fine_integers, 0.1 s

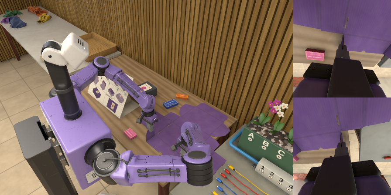R 482 -210 75, -1 11 -99, 10 -99 -11, 2. L 455 47 72, 2 -11 -99, 10 -99 11, 2. Base. Camera -69 -674 1043, 44 64 -63, 80 -59 -3
48157,-20955,7490,-30295,-1495,38,209,45534,4736,7191,30289,1565,156,217,0,0,0

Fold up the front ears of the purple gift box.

48089,-21073,6977,-30306,-1493,64,0,45549,4731,6879,30305,1585,99,0,-4,0,4
